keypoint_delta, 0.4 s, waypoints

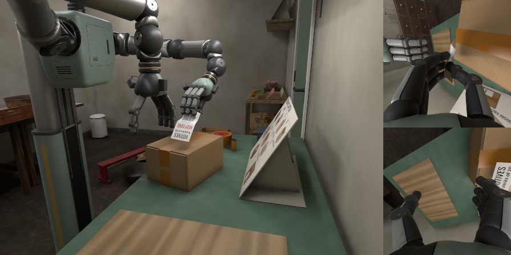R -120 178 696, -4 100 -4, 59 5 81, 110, tips 0 -64 145, 23 63 147, 0 63 146, -23 63 147. L -10 177 857, -45 62 -64, 35 78 51, 0, tips 0 6 144, 23 -4 145, 0 -8 148, -23 -4 145. Base. Camera 427, -1 26 97, 100 3 0

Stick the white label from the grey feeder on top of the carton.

R500499503503500503498500496t500500500i500500500m500500500r500500500 L501500503499500500499500500t500495498i500500500m500508496r500500500 B500500500
